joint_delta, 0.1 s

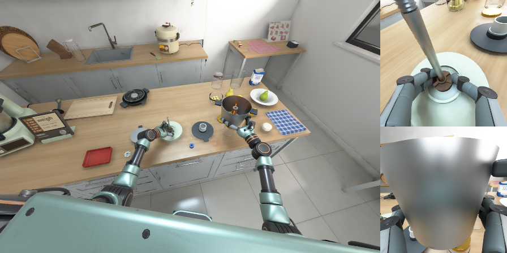R joints 4 7 89 91 -27 6, 650 -173 227, 89 45 0, 45 -89 0, 126, tips 0 -75 145, 12 69 147, -12 66 147. L joints 10 8 75 39 -40 35, 639 223 49, 73 -31 -61, -51 -84 -19, 24, tips 0 22 144, 12 -12 143, -12 -27 146. Torso joints 929. Base. Head 8 52. Camera 129 9 763, 61 9 -79, 14 -99 0

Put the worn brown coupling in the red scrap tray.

R498500504500500500485t500544506i500456503m500467503 L494504520493488514485t500487496i500502500m500517496 B500500500
